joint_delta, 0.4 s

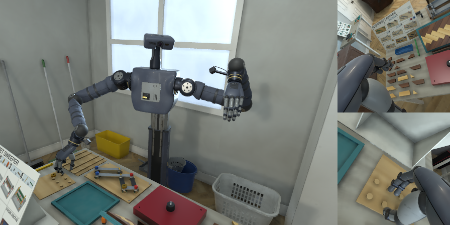R joints 38 59 -69 106 20 -66 86, 505 -326 66, 0 0 -100, 91 -42 0, 31, tips 15 24 124, 24 70 125, 6 70 125, -10 41 66, -21 39 59. L joints 8 78 34 116 83 -99 19, 408 454 470, 0 0 -100, -100 0 0, 96, tips 15 12 123, 21 -106 124, 4 -106 125, -13 -107 122, -28 -104 102. Torso joints 783. Base. Camera 1260 415 718, -92 -24 -30, -27 96 6

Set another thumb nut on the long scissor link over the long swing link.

R482560515423541613465499t500500500i500500500m500500500r500500500l500500500 L499498500500498500499500 T501 B500500500
